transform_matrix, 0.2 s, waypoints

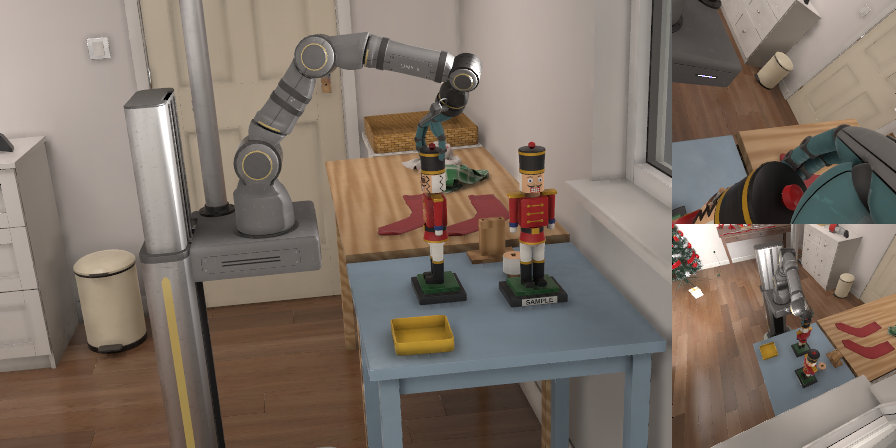R 446 2 339, 0 0 -100, -49 87 0, 52, tips 13 7 104, 18 72 105, 3 72 105. Base. Camera 139 -1852 822, 4 95 -32, 99 -7 -8
matrix: -0.873 -0.489 0.005 0.446 -0.489 0.873 -0.001 0.002 -0.004 -0.003 -1.000 0.339; gripper: 0.052; thumb: 0.013 0.007 0.104; index: 0.018 0.072 0.105; middle: 0.003 0.072 0.105
base: 0.000 0.000 0.000

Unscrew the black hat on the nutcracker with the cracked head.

matrix: -0.956 0.293 -0.002 0.446 0.293 0.956 -0.004 0.003 0.001 -0.004 -1.000 0.340; gripper: 0.062; thumb: 0.013 0.001 0.104; index: 0.018 0.078 0.105; middle: 0.003 0.078 0.105
base: 0.000 0.001 0.000
